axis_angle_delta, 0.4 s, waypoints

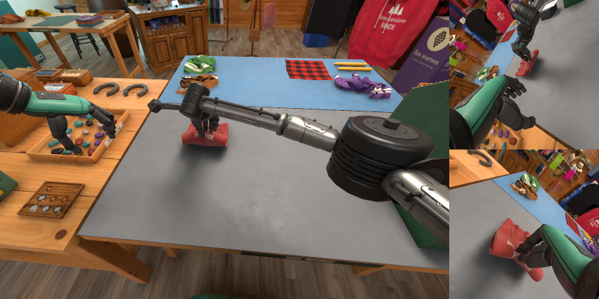R 596 133 91, 5 0 -100, 100 7 5, 0, tips 14 37 126, 24 50 126, 5 52 125, -13 47 121, -28 49 109. L 420 349 203, 0 0 -100, -76 65 0, 60, tips 15 -9 124, 21 -84 125, 4 -85 125, -13 -85 121, -28 -87 109. Base. Head 6 40. Camera 134 8 506, 68 7 -73, 10 -100 -1

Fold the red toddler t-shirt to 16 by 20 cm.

right position: 0.4 -0.3 2.9; rotation: -0.07 0.61 0.79 0.8; thumb: 0.4 3.1 -1.4; index: -0.5 -1.6 -0.7; middle: 0.0 -0.7 -0.3; ring: 0.0 0.1 0.0; little: 0.0 0.1 0.0
left position: 0.0 0.0 0.0; gripper: 6.0; thumb: 0.0 0.0 0.0; index: 0.0 0.0 0.0; middle: 0.0 0.0 0.0; ring: 0.0 0.0 0.0; little: 0.0 0.1 0.0
base: 0.0 0.0 0.0
